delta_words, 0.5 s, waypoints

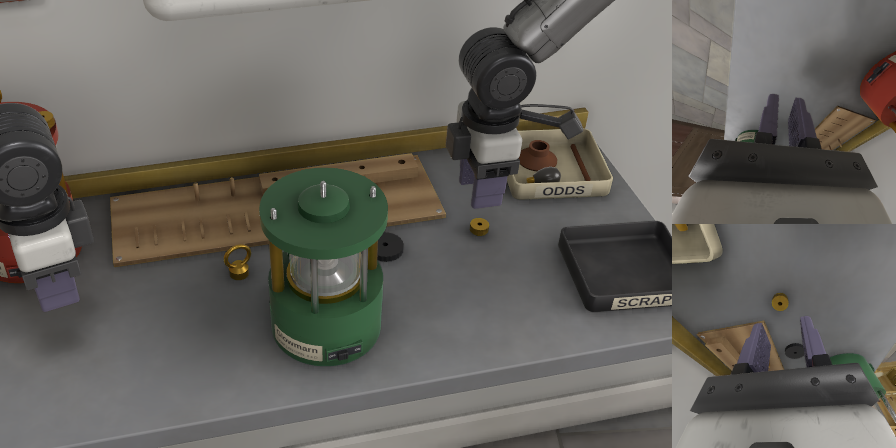R 183 709 900, -1 100 -1, 19 0 -98, 40. L -295 655 662, 0 100 1, -41 -1 91, 16. Base. Camera 786, 0 65 76, 100 0 0

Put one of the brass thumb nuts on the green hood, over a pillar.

R right 6 down 65 away 6 tipaway 1 ccw 2 L near 1 B500500500
